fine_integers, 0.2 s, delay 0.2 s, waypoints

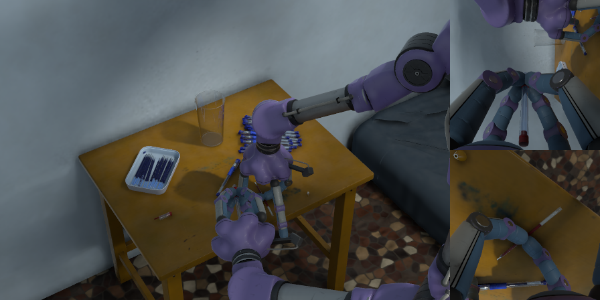R 597 -106 1, 3 5 -100, 63 78 6, 0, tips 0 -8 162, 135 0 166, 0 8 163, -138 0 164. L 550 98 218, 61 -79 -5, -59 -41 -70, 4, tips 0 11 178, 11 0 179, 0 -12 178, -12 0 178. Camera -64 1067 1420, 41 -61 -68, -85 -53 -3
59673,-10627,83,10452,29464,848,0,0,-843,16247,13513,-3,16641,-39,835,16256,-13850,0,16383,55017,9779,21758,14605,-16480,20955,379,0,1104,17803,1071,46,17858,-34,-1234,17782,-1247,45,17774

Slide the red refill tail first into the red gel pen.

59549,-10546,100,10460,29500,859,0,0,-443,15947,12713,-3,17141,-39,235,15856,-13050,0,16983,55075,9770,21720,14619,-16581,20928,0,-300,-969,16349,-1949,152,15642,-34,1388,16056,1777,166,15557
